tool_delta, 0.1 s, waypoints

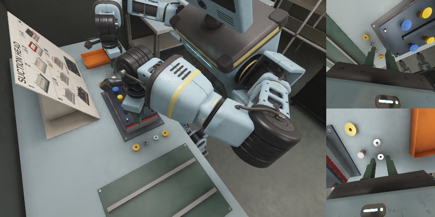R -198 551 658, 0 100 0, -51 0 86, 29. L -48 471 328, 0 100 -1, 25 0 97, 29. Base. Camera 589, 5 79 61, 100 -6 0

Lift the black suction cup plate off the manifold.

R500500494500500500500 L519528503500500520500 B500500500
